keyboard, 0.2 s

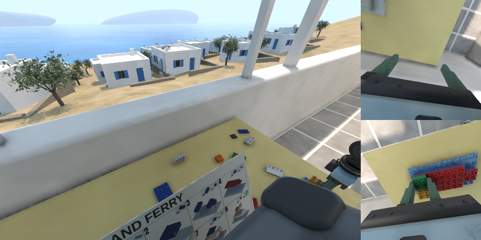R 567 519 264, 0 100 1, -86 0 -51, 30. L -489 175 14, 0 100 1, -86 0 -51, 110. Base. Head -31 37. Camera 574, 0 60 80, 100 0 0

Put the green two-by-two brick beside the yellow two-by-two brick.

R> d1 f5 x30
